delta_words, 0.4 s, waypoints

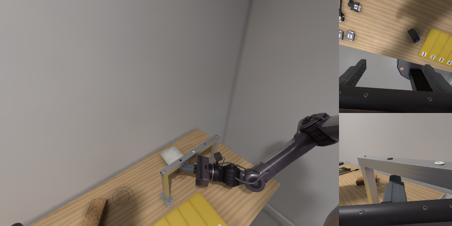R 16 530 405, -98 -6 18, 18 0 98, 0. L -217 327 30, 0 100 0, 68 0 73, 110. Base. Camera 671, -2 55 84, 100 4 0

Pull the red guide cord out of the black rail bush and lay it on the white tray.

R left 1 down 2 near 1 tipaway 0 L right 0 tipaway 0 B500500500
